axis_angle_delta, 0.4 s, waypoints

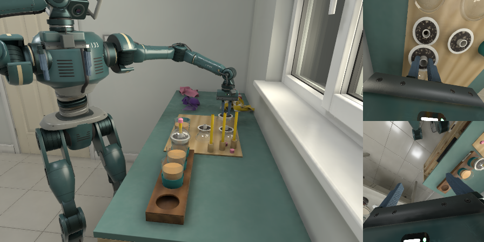R 350 -121 392, 0 0 -100, 0 100 0, 110. L 341 655 100, 0 0 -100, -74 -68 1, 20. Base. Camera 1137 -350 530, -71 61 -36, 65 76 1

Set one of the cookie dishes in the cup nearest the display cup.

right position: 0.0 0.0 0.0
left position: 4.0 -12.1 6.9; rotation: -0.68 0.73 0.09 0.2; gripper: 0.0
base: 0.0 0.0 0.0
